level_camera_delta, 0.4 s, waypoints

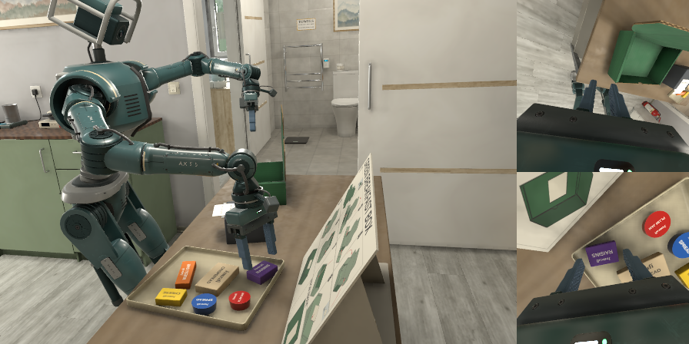R -27 468 827, 12 99 -11, -66 0 -75, 71. L -43 339 1561, -2 94 -34, -1 -34 -94, 24. Base. Camera 522, -2 31 95, 100 6 0

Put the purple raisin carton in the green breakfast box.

R499536498500500500501 L500500500 B500500500
